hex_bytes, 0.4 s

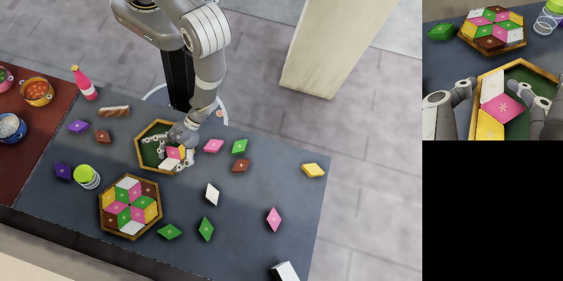R -140 1175 426, -47 70 -54, -75 0 66, 60, tips 0 -43 176, 30 124 157, 0 41 178, -30 124 157. Camera 2034, 1 92 40, 100 -2 0

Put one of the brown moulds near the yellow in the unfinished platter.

8C7741651A0081A61399E800800800800800800800800800800800800
